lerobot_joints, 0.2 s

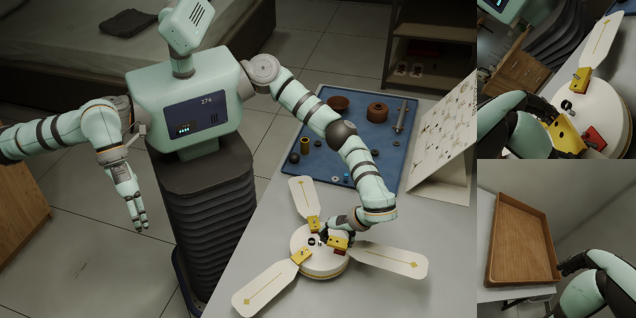R joints 103 83 -61 114 121 -104 89, 471 -240 1231, 0 0 -100, 100 0 0, 81, tips 13 -10 103, 18 89 104, 3 90 105. L joints 63 38 -36 55 144 -138 -58, 530 229 920, 5 -2 -100, 72 70 3, 49, tips 13 -7 105, 18 -69 105, 3 -69 105. Torso joints 267. Base. Camera 1167 -215 1938, -71 21 -67, 37 92 -10
{"right_j1.pos": 103.2, "right_j2.pos": 83.3, "right_j3.pos": -60.8, "right_j4.pos": 113.6, "right_j5.pos": 120.8, "right_j6.pos": -104.5, "right_j7.pos": 88.8, "right_grip.pos": 100, "right_thumb_x.pos": 12.6, "right_thumb_y.pos": -10.3, "right_thumb_z.pos": 103.3, "right_index_x.pos": 17.8, "right_index_y.pos": 89.0, "right_index_z.pos": 104.3, "right_middle_x.pos": 3.4, "right_middle_y.pos": 89.6, "right_middle_z.pos": 105.3, "left_j1.pos": 63.1, "left_j2.pos": 38.1, "left_j3.pos": -35.5, "left_j4.pos": 55.3, "left_j5.pos": 144.5, "left_j6.pos": -138.3, "left_j7.pos": -58.3, "left_grip.pos": 61, "left_thumb_x.pos": 12.6, "left_thumb_y.pos": -7.1, "left_thumb_z.pos": 104.5, "left_index_x.pos": 17.7, "left_index_y.pos": -68.6, "left_index_z.pos": 105.1, "left_middle_x.pos": 3.0, "left_middle_y.pos": -69.2, "left_middle_z.pos": 105.4, "t1.pos": 266.7, "forward.pos": 0.0, "left.pos": 0.0, "turn_left.pos": 0.0}

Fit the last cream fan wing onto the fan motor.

{"right_j1.pos": 103.2, "right_j2.pos": 83.3, "right_j3.pos": -60.8, "right_j4.pos": 113.7, "right_j5.pos": 120.8, "right_j6.pos": -104.5, "right_j7.pos": 88.8, "right_grip.pos": 100, "right_thumb_x.pos": 12.6, "right_thumb_y.pos": -10.3, "right_thumb_z.pos": 103.3, "right_index_x.pos": 17.8, "right_index_y.pos": 89.0, "right_index_z.pos": 104.3, "right_middle_x.pos": 3.4, "right_middle_y.pos": 89.6, "right_middle_z.pos": 105.3, "left_j1.pos": 63.1, "left_j2.pos": 38.4, "left_j3.pos": -35.4, "left_j4.pos": 54.3, "left_j5.pos": 144.5, "left_j6.pos": -138.8, "left_j7.pos": -59.1, "left_grip.pos": 42, "left_thumb_x.pos": 14.8, "left_thumb_y.pos": -36.1, "left_thumb_z.pos": 99.4, "left_index_x.pos": 17.6, "left_index_y.pos": -50.9, "left_index_z.pos": 102.5, "left_middle_x.pos": 3.5, "left_middle_y.pos": -59.4, "left_middle_z.pos": 103.9, "t1.pos": 266.7, "forward.pos": 0.0, "left.pos": -0.1, "turn_left.pos": 0.0}
